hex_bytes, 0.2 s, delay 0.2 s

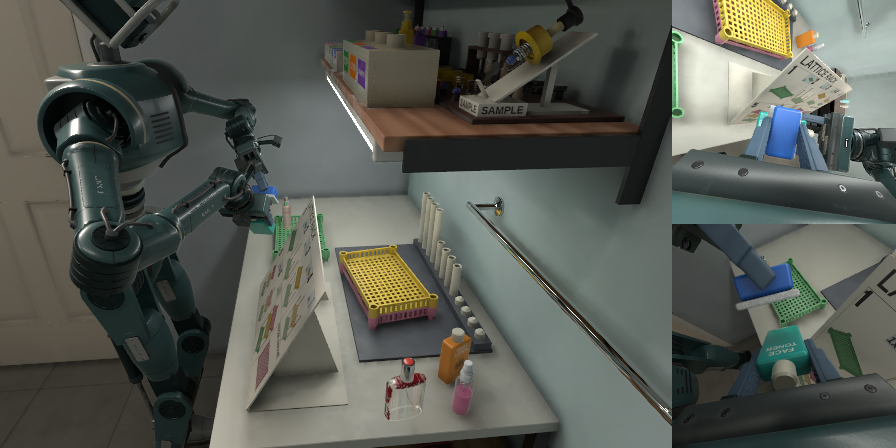R -194 453 950, 11 71 69, 99 0 -16, 56. L -182 405 1033, 40 61 -68, -12 -71 -70, 35. Base. Camera 670, 0 44 90, 100 0 0

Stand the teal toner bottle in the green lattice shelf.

8008008008008008008C07326677CC94F7627E1FFF800800800
